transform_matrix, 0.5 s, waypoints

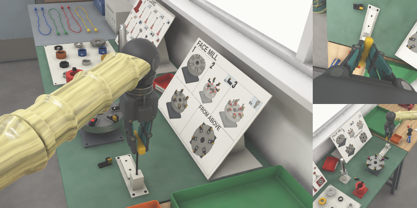R 808 -301 164, 0 0 -100, 100 -3 0, 17. Camera 570 -916 700, 35 76 -54, 92 -39 5
matrix: 0.031 1.000 0.001 0.808 1.000 -0.031 -0.001 -0.301 -0.001 0.002 -1.000 0.164; gripper: 0.017

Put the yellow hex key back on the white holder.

matrix: 0.031 1.000 0.002 0.808 1.000 -0.031 -0.001 -0.302 -0.001 0.002 -1.000 0.151; gripper: 0.000
